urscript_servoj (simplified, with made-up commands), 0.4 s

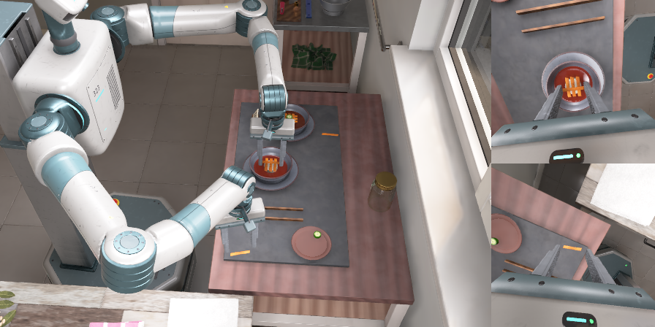R joints 96 50 -108 116 -93 76 -44, 538 -267 68, 0 0 -100, -94 -33 0, 64. L joints 89 22 -98 99 87 -82 -9, 589 57 65, 0 0 -100, -100 -7 0, 54. Torso joints 592. Base. Camera 677 -1031 1255, -10 66 -74, 99 14 -1
right: servoj([1.6682, 0.8759, -1.8815, 2.0235, -1.6280, 1.3331, -0.7658])
right: rq_move(128)
left: servoj([1.5494, 0.3920, -1.7186, 1.7297, 1.5230, -1.4226, -0.1533])
left: rq_move(147)
set_torso([0.592])
set_base([0.000, 0.000, 0.0000])

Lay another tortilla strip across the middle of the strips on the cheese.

right: servoj([1.6200, 0.8678, -1.8957, 2.0097, -1.6758, 1.2990, -0.7592])
left: servoj([1.5380, 0.3960, -1.7233, 1.7301, 1.5112, -1.4152, -0.1542])
left: rq_move(152)
